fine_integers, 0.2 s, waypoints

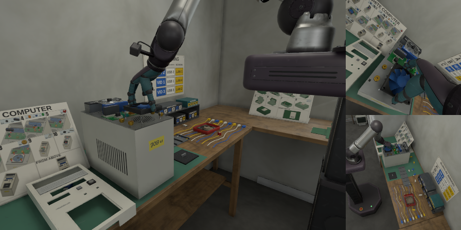R 450 212 290, 0 0 -100, 100 0 0, 88, tips 15 -6 125, 23 96 125, 6 96 125, -10 43 56, -22 42 51. Base. Camera -26 614 422, 63 -73 -26, -76 -65 0
44997,21219,28953,22195,22180,-11,8763,1513,-630,12476,2338,9634,12547,627,9631,12548,-987,4284,5556,-2169,4153,5107,0,0,0

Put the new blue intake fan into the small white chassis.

44990,21034,28976,22201,22189,-1,7233,1531,1541,12774,2263,8470,12659,628,8519,12529,-1010,4230,5587,-2130,4153,5115,-8,-13,0
